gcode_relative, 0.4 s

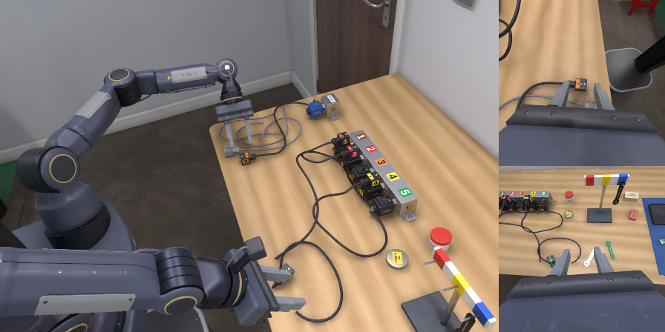R 451 -330 224, 71 -1 -71, 0 -100 1, 46. L 562 259 70, -16 -64 -75, -97 24 0, 46. Camera 351 -639 835, 17 70 -69, 92 -37 -15

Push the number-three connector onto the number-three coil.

T2 G91 G1 X-1.9 Y-6.1 Z-30.3 A0.0 B0.0 C0.0 S42.3
